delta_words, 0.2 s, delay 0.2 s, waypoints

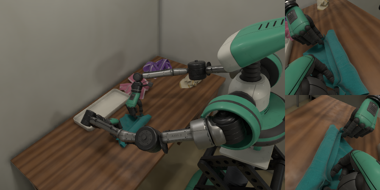R -54 900 941, 26 95 -17, -63 4 -78, 12, tips 15 28 124, 15 65 125, 6 44 74, -10 40 66, -22 39 59. L -160 900 790, 25 95 -17, -53 -1 -85, 2, tips 15 -35 124, 16 -61 125, 7 -44 70, -10 -41 62, -21 -40 56. Base. Camera 1708, -2 62 78, 100 4 0

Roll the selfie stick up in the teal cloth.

R up 5 away 1 tipaway 0 open 1t500500500i500501500m500500500r500500500l500500499 L left 2 up 11 away 1 tipaway 1 close 1t500500500i500500500m500500502r500501501l500501501 B500500500
